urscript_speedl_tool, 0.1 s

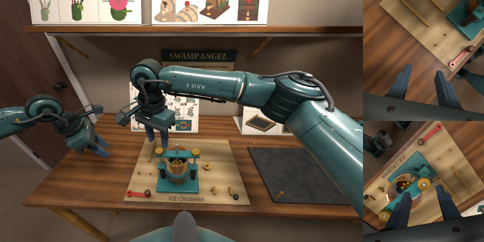R -76 303 293, 0 100 0, -87 0 50, 43. L -280 366 312, 30 94 16, 47 0 -88, 41. Base. Camera 550, 0 61 80, 100 0 0

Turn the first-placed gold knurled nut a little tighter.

speedl(in_tool([-0.001, 0.000, 0.014, 0.01, -0.03, -0.06]), a=5) # right
rq_move(156) # right
speedl(in_tool([0.000, 0.000, 0.000, 0.00, 0.00, 0.00]), a=5) # left
rq_move(161) # left
set_base([0.000, 0.000, 0.00])
